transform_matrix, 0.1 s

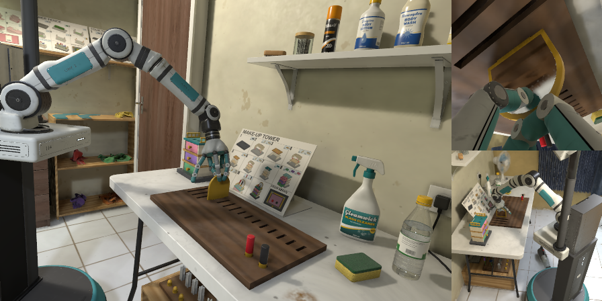R 727 109 843, 26 -32 -91, 58 -70 41, 10, tips 0 -3 143, -20 7 93, 10 15 151, -10 15 151, -97 -32 140. Base. Camera 758 -870 1153, -2 98 -20, 99 4 10
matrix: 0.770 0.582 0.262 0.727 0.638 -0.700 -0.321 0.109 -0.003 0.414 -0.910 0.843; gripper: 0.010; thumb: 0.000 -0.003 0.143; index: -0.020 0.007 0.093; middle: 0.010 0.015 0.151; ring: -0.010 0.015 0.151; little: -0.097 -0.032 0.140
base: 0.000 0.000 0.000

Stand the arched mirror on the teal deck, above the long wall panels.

matrix: 0.764 0.583 0.275 0.724 0.645 -0.698 -0.312 0.117 0.010 0.416 -0.909 0.864; gripper: 0.000; thumb: 0.000 0.007 0.136; middle: 0.008 0.006 0.147; ring: -0.008 0.007 0.148; little: -0.097 -0.031 0.140
